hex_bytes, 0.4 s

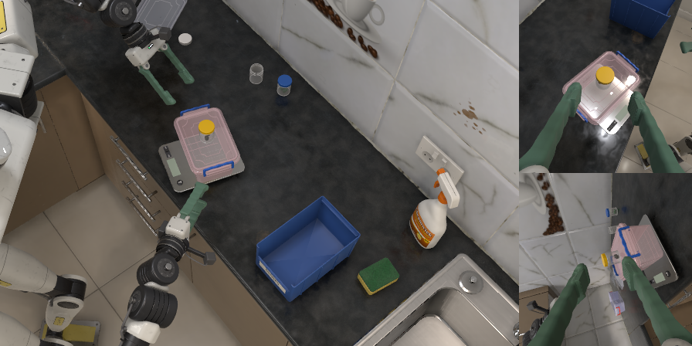R -70 1437 762, 33 24 91, -8 97 -23, 48. L -138 1369 1046, 57 74 -35, -52 0 -85, 68. Camera 1646, 5 86 50, 100 -6 0

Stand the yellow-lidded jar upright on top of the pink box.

8008008008008008009CB8018077E580080080072C
